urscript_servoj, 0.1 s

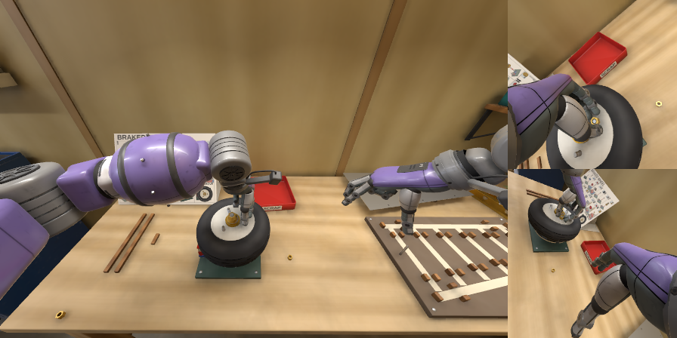R joints 48 64 -2 123 87 -86 -7, 416 -266 1070, 0 0 -100, 70 71 0, 96, tips 15 -12 123, 23 106 124, 6 106 125, -10 40 66. L joints 104 29 -81 111 63 -91 75, 467 22 996, -26 1 -97, -96 8 26, 16, tips 16 -31 125, 24 -62 125, 6 -63 125, -10 -40 66. Torso joints 455. Base. Head 0 34. Camera 164 0 1359, 83 0 -56, 0 -100 0
servoj([0.8413, 1.1213, -0.0311, 2.1491, 1.5195, -1.5093, -0.1210]) # right
rq_move(0) # right
set_thumb([0.015, -0.012, 0.123]) # right
set_index([0.023, 0.106, 0.124]) # right
set_middle([0.006, 0.106, 0.125]) # right
set_ring([-0.010, 0.040, 0.066]) # right
servoj([1.8187, 0.5096, -1.4202, 1.9287, 1.0949, -1.5825, 1.3031]) # left
rq_move(211) # left
set_thumb([0.016, -0.031, 0.125]) # left
set_index([0.024, -0.062, 0.125]) # left
set_middle([0.006, -0.063, 0.125]) # left
set_ring([-0.010, -0.040, 0.066]) # left
set_torso([0.455])
set_base([0.000, 0.000, 0.0000])
set_head([0.0013, 0.6004])

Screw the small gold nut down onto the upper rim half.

servoj([0.8402, 1.1210, -0.0307, 2.1484, 1.5194, -1.5088, -0.1220]) # right
set_index([0.023, 0.106, 0.125]) # right
set_middle([0.007, 0.107, 0.125]) # right
servoj([1.8239, 0.5066, -1.4295, 1.9271, 1.0957, -1.5851, 1.3254]) # left
set_thumb([0.015, -0.032, 0.125]) # left
set_index([0.024, -0.063, 0.126]) # left
set_base([0.000, 0.000, 0.0001])
